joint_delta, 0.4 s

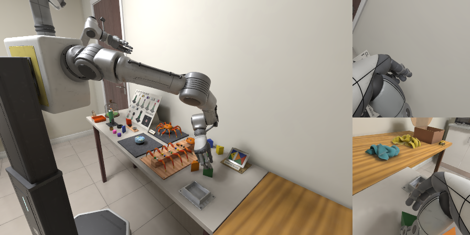R joints 37 73 -72 76 -111 94 20, 380 -624 65, 4 -45 -89, -100 -8 0, 39, tips 14 23 134, 26 78 135, 7 78 135, -11 43 72. L joints 69 53 -18 126 -123 90 -40, 573 70 633, 46 -84 -29, -79 -53 31, 104, tips 9 10 133, 25 -112 135, 6 -113 135, -11 -113 131. Torso joints 859. Base. Camera -318 -827 570, 81 47 -35, 51 -86 2

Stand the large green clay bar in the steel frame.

R492477496470491483496491t501505500i500495500m500495500r500500501 Lt500500500 B500500500
